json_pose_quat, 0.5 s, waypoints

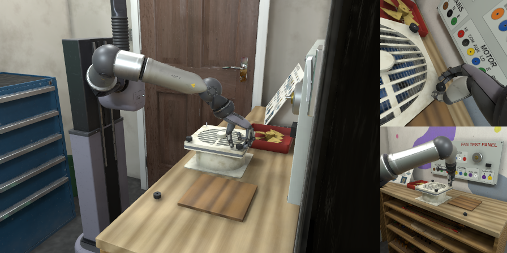R 593 -189 109, -1 0 -100, 92 39 -1, 27, tips 13 20 104, 20 59 105, 5 60 105, -8 34 55. Base. Camera 777 -1035 463, -36 87 -33, 92 38 0
{"arm": {"position": [0.593, -0.189, 0.109], "rotation": [0.006, -0.554, -0.832, 0.002], "gripper": 0.027, "thumb": [0.013, 0.020, 0.104], "index": [0.020, 0.059, 0.105], "middle": [0.005, 0.060, 0.105], "ring": [-0.008, 0.034, 0.055]}, "base": [0.000, 0.000, 0.000]}

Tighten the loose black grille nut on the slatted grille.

{"arm": {"position": [0.594, -0.190, 0.109], "rotation": [0.003, -0.082, -0.997, 0.001], "middle": [0.005, 0.059, 0.105], "ring": [-0.008, 0.033, 0.055]}}
